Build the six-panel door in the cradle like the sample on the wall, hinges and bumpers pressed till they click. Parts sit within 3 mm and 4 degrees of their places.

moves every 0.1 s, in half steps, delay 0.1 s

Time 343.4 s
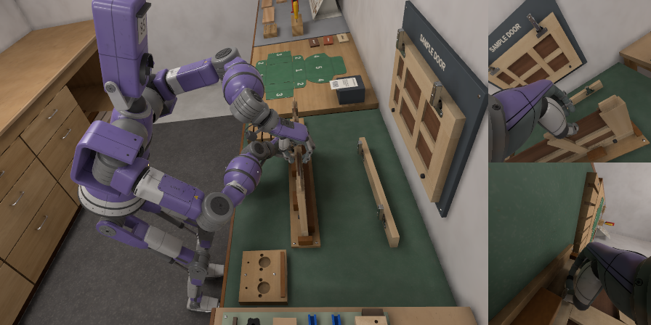C542 R513718493589546503490513599003t518533606i518558608m507544568r490541560e445684400 L510663422504600500400504501022t515472624i524435625m507435625r490460566e467620497

R502500499
hold
R503500497
R504500499
R504500499t500502499
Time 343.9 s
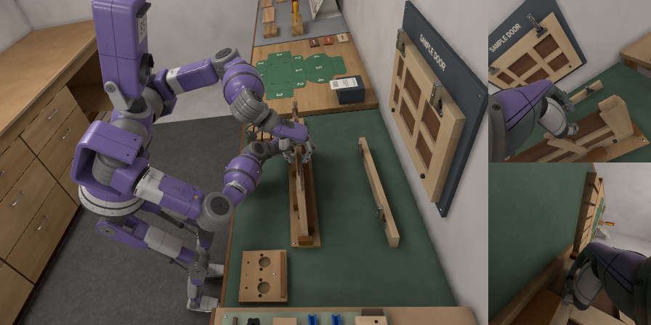C542 R513718492589546503490513599002t518534606i518558608m507544568r490541560e445684400 L510663422504600500400504501022t515472624i524435625m507435625r490460566e467620497

Ri501496499
Rt500503499m500500499r500501499
Rt500503498i501495498m500501498r500501498
R504502499t500504498m500500497
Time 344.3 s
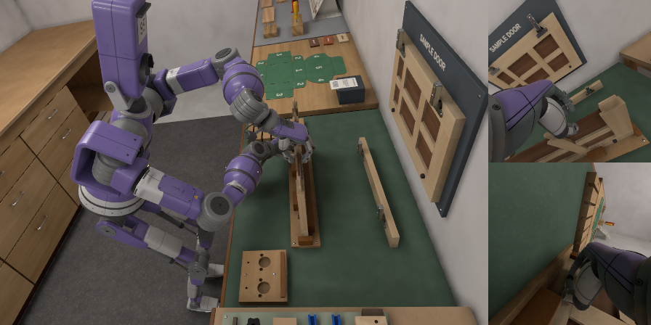C542 R513718492589546503490513599002t518534606i519558608m507544567r490541559e445684400 L510663422504600500400504501022t515472624i524435625m507435625r490460566e467620497

Ri501494497m500500497r500501498
R504502499500502500500m500501498
R504500499500506500500m500501498r500501498
R506500500500508500500
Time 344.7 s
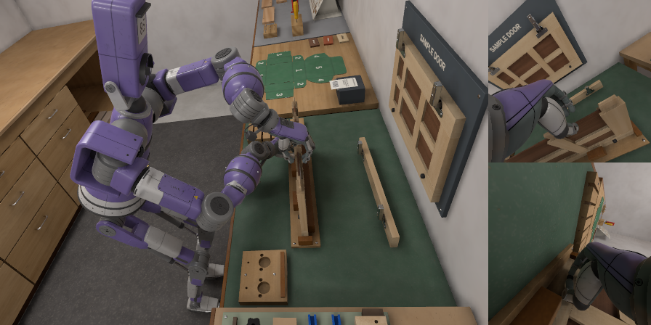C542 R513718492589546502491513599003t518534606i519558608m507545564r490543557e444684400 L510663422504600500400504501022t515472624i524435625m507435625r490460566e467620497

R506500500500510500500
R504500499500512500500
hold
hold
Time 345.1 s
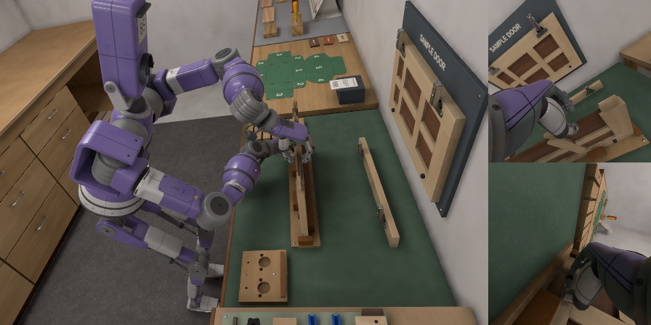C542 R513718492589546495499513599003t518534606i519558608m507545563r490543556e443686403 L510663422504600500400504501022t515472624i524435625m507435625r490460566e467620497

R502500499t500503499i500496499
Rt500501500i500499500
Rt500499500i500501500
Rt500498500
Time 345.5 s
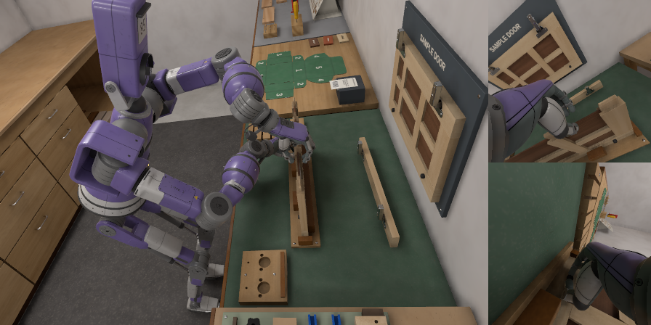C542 R513718492589546495499513599003t518534606i519558608m507545563r490543556e443686403 L510663422504600500400504501022t515472624i524435625m507435625r490460566e467620497

Rt500497500i500502500
R500500500t500497501i500503500
R494500500t500494501i500506500m500500502r500499502
R487500500t499494501i499505500m500499506r500499505
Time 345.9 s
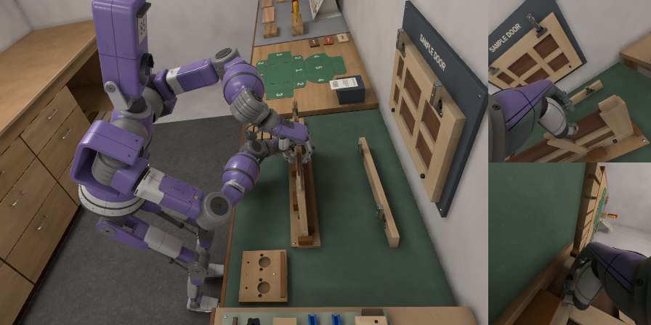C542 R513718492589546495499513599006t518532606i519560608m507545563r490543556e443686403 L510663422504600500400504501022t515472624i524435625m507435625r490460566e467620497

R483502502t499498500m500498507r500499505
R484502503m500499507r500499505
R490500501m500500505r500499505
Rm500500504r500499504
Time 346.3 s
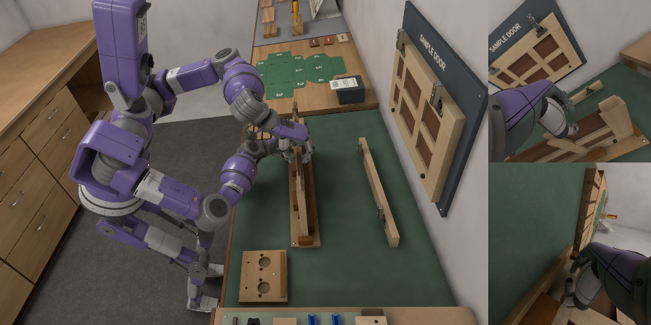C542 R510718492589546495499513599012t517528607i518565608m507543571r490542562e442688402 L510663422504600500400504501022t515472624i524435625m507435625r490460566e467620497

Rr500499503
hold
hold
R494500502493498495500t500505500i500495500
R490500504485496489500
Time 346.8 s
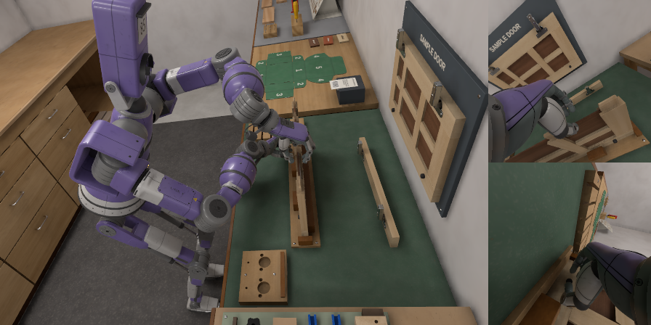C542 R510718492589546495499513599011t517528607i518565608m507543574r490540566e442688402 L510663422504600500400504501022t515472624i524435625m507435625r490460566e467620497

R491502502478494484500i500495500
R497502500476494481500t500502500i500495500
R500502500475492480500t500502500i500495500
R500502500473492481500i500495500
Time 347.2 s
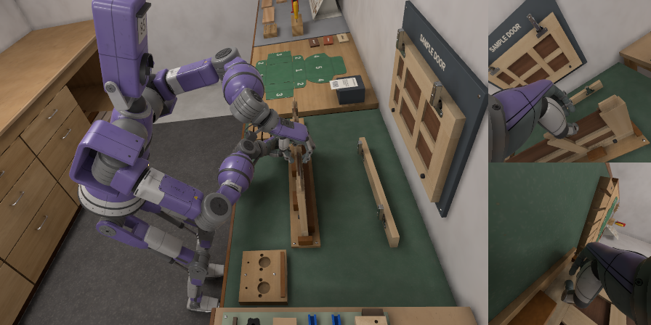C542 R508718493594533492497530595003t517533607i518559608m507543574r490540566e443687404 L510663422504600500400504501022t515472624i524435625m507435625r490460566e467620497

R500502500473492481500t500503500i501495500
R501500502476494481500t500503500i501495500
R501502502476494481500t500503500
R500502500477494483500t500503499i500497499
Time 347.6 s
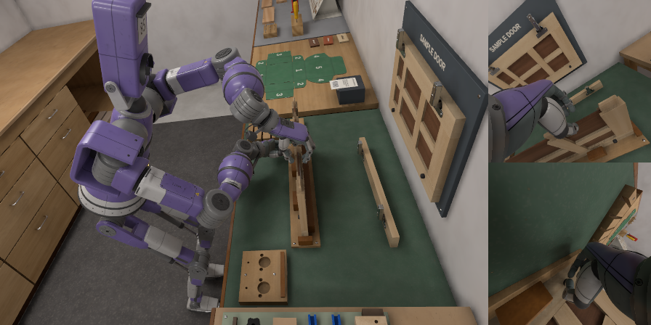C542 R509717493598519493498546589000t517536607i519553608m507543574r490540566e444686405 L510663422504600500400504501022t515472624i524435625m507435625r490460566e467620497

R499500498487496491500t500503499
R500500500t500504500
Rt500504500
Rt500502500
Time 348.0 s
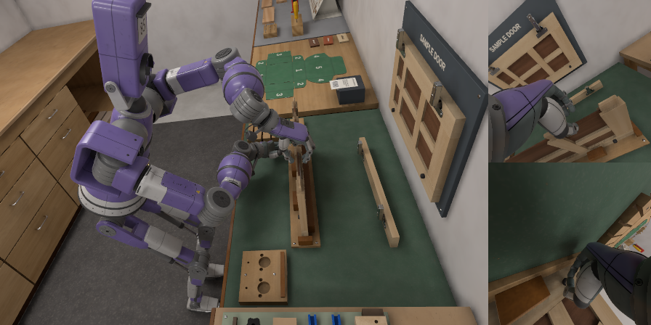C542 R509717493599510494499555583000t517539606i519551608m507543574r490540566e444685406 L510663422504600500400504501022t515472624i524435625m507435625r490460566e467620497

Rt501502498i501497498m500500499r500500499
R504500499498502501500m500500497r500500497
R507502499497502500500
R510500499t500502499m500500497r500500497
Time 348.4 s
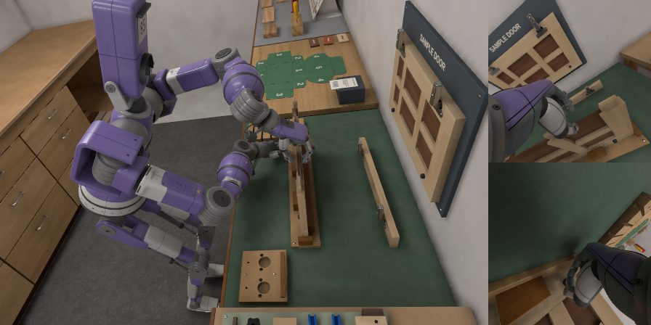C542 R509717493599511493500556583000t518540606i520551607m507543571r490540563e445685407 L510663422504600500400504501022t515472624i524435625m507435625r490460566e467620497

R510500499m500500497r500501498
R511500498
R511500498
R510500499m500501499r500500499
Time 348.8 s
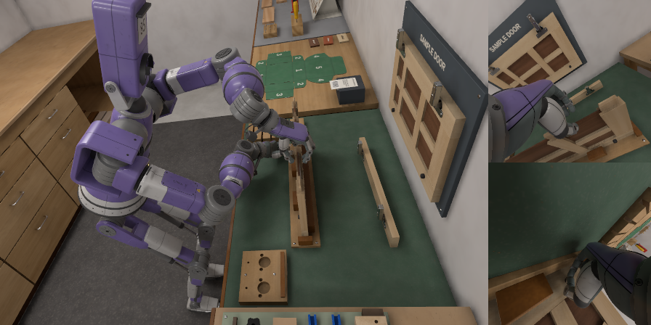C542 R511717493599511493500556583000t517540606i520551607m507543569r490541561e445685407 L510663422504600500400504501022t515472624i524435625m507435625r490460566e467620497

R514500498t501505498i501495498m500501500
R519500497t502512494i502489493
R522500495t503518489i503484488m500500498r500501498
R524500495i503484489m500500497r500501497
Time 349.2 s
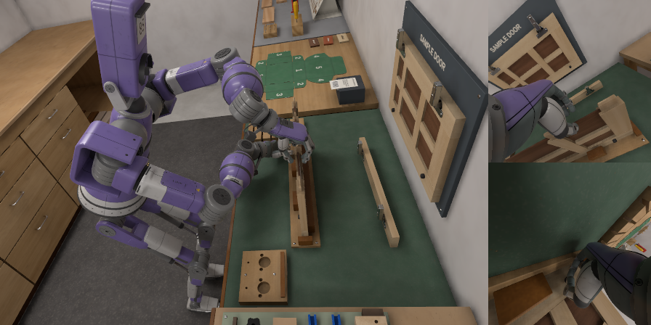C542 R512717493599511493499556583000t518540605i520550606m507544568r490541560e445684407 L509662422504600500400505501022t515472624i524435625m507435625r490460566e466620497

R529500494
R533500495m500500497r500501498
R503502500500500500500r499501498
R502502499m500501498
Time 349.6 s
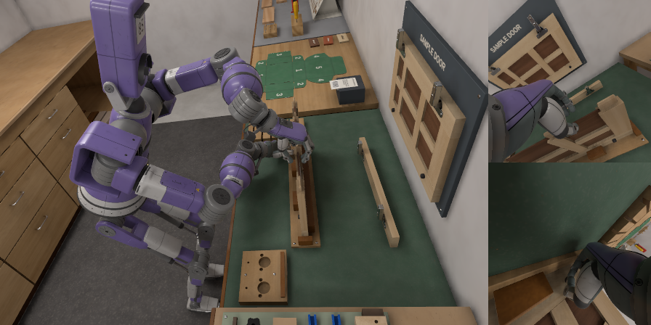C542 R512717493599511493499556583000t517540604i520550606m507544565r490543557e445684407 L509662422505600500400505501022t515472624i524435625m507435625r490460566e466620497

hold
hold
Rm500500499
hold
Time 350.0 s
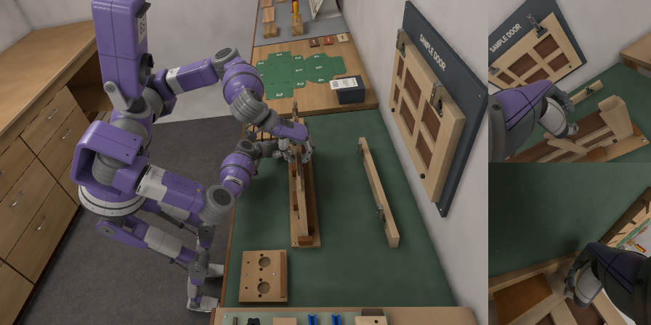C542 R512718493599511494499556583000t517540605i520550607m507545563r489543556e445685407 L510663422504600500400504501022t515472624i524435625m507435625r490460566e467620497

R503498497500502500500 L503500500
R487494498t502513493i502490493m500500502r501499502 L507494508497500500500
R470486499t501502498i500501499m500499507r501497506 L512488516496502501500
R453462501t500496500i499508501m500497508r500499507 L517480525493502501500
R449436496505500503500t500495500i499508501m499499508r500499506 L522472534490502501500
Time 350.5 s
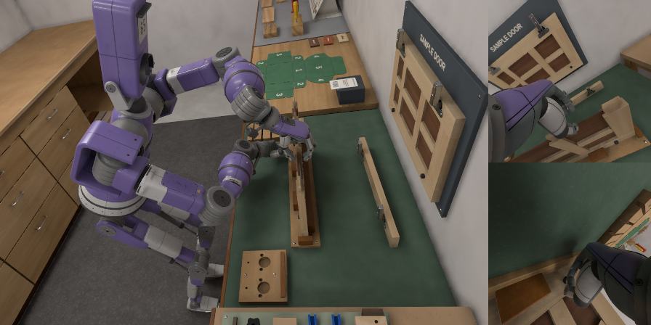C542 R507715493599511493500556583000t517540605i519551607m507544567r490541560e445685405 L512661425504600497400504502022t515472624i524435625m507435625r490460566e467619501

R461420473521504509500t500496501m499500505r500499505 L528468547490502501500
R471414448536506514500m500501503e494486429 L533468556487502500500
R478414429544508520500e487482411 L536472564486504502500
R480416419545510522500m500500501e480480409 L536482569486504502500
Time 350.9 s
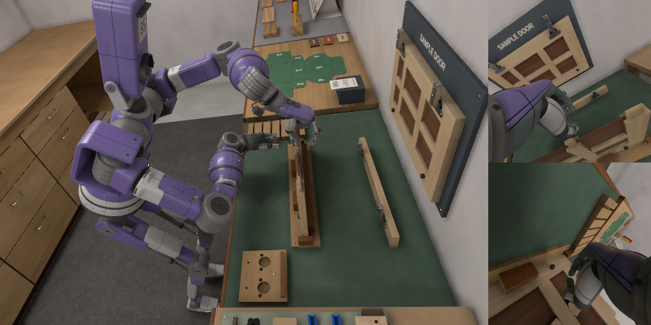C542 R500700487598518493498543590000t517536606i519558608m506543573r490540566e444683396 L517655433504599490400504503022t515472624i524435625m507435625r490460566e467619511

R481418414542512524500 L531496576486504502500
R484420411538514525500 L527506577487504500500
R487422408536516527500t500501500 L524516574490502501500e486520573
R491426407535520528500 L521518567493502501500
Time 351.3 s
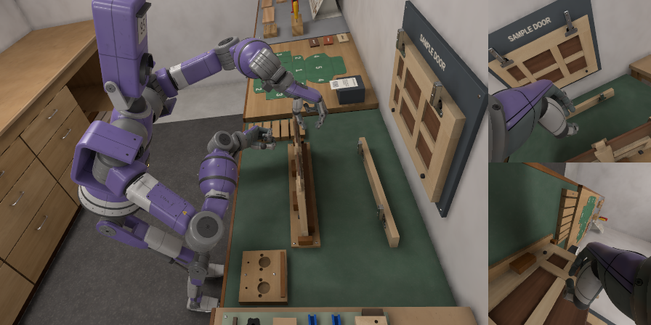C542 R495683469593537494501513599000t517536606i519558608m506543574r490540566e439678377 L524653449502598479400504506022t515472624i524435625m507435625r490460566e466623528

R499428403533522529500 L516516558494502502500
R506434403532526531500 L512512545
R517438406530530532500 L509508532497500500500
R527446416527532532500 L505506522
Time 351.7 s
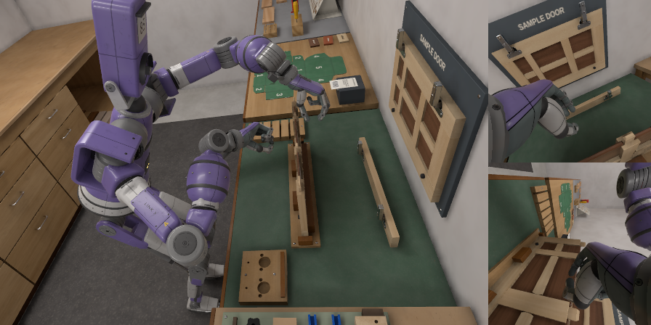C542 R494668446579561492519488597000t517537606i519558608m506543574r490540566e432666359 L528657462501597475400503507022t515472624i524435625m507435625r490460566e463627540

R542456427523534530500
R556468439522536529500 L501502502
R573478450521540527500
R582490463518542524500
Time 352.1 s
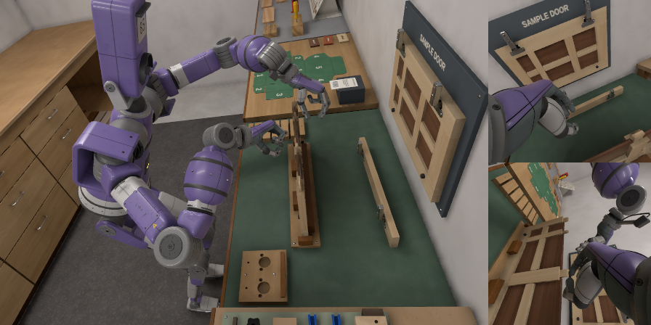C542 R502660432562577487544479587000t517537606i519558608m506543574r490540566e433661357 L528657464501597474400503507022t515472624i524435625m507435625r490460566e462628541

R590498478515540521500
R586504492512534516500
R567506498508526509500
R545506500504518505500
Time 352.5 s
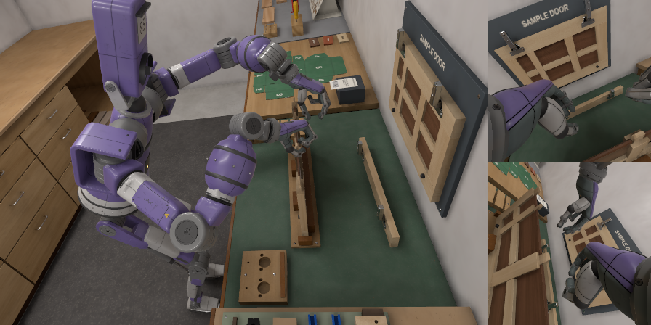C542 R521660426542589482571479567000t517537606i519558608m506543574r490540566e444658369 L528657464501597474400503507022t515472624i524435625m507435625r490460566e462628541

R520504501501508502500
hold
hold
B501500500
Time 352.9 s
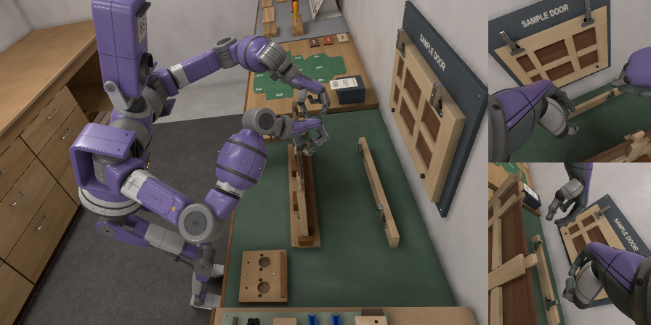C542 R525660426540590481575479562000t517537606i519558608m506543574r490540566e446658371 L528657464501597474400503507022t515472624i524435625m507435625r490460566e462628541

B510500500
R502502499 B525499499
B540498499
B550498499
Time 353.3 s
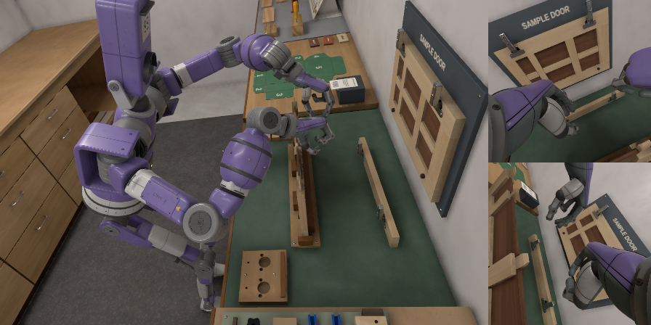C542 R534660425541589481575479562000t517537606i519558608m506543574r490540566e455658369 L537657463502597474400504507022t515472624i524435625m507435625r490460566e472628539

B555497499
B552497499
B544498499
B530499499
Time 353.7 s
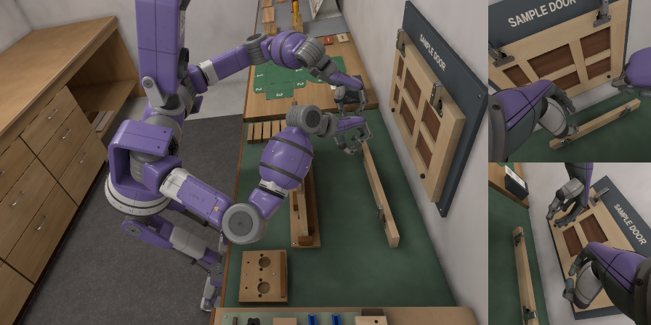C542 R555661422540590481576479562000t517537606i519558608m506543574r490540566e472658367 L558658460501597474400503507022t515472624i524435625m507435625r490460566e490628537

B513500499
hold
hold
hold
